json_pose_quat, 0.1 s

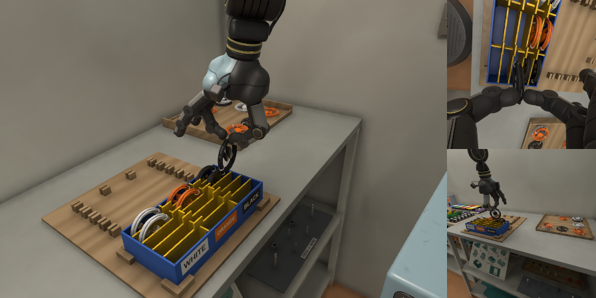R 537 60 1039, 21 6 -98, 94 26 22, 4, tips 0 -15 158, 30 95 176, 0 12 160, -30 94 176. Base. Camera 136 476 1339, 62 -62 -49, -73 -68 -5
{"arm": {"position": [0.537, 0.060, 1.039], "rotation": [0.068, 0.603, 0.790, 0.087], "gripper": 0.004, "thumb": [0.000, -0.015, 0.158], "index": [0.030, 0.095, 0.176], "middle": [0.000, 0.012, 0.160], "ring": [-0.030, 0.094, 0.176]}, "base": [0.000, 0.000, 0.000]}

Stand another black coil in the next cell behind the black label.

{"arm": {"position": [0.537, 0.063, 1.029], "rotation": [0.077, 0.653, 0.749, 0.084], "gripper": 0.000, "thumb": [0.000, -0.008, 0.154], "middle": [0.000, 0.001, 0.154]}}
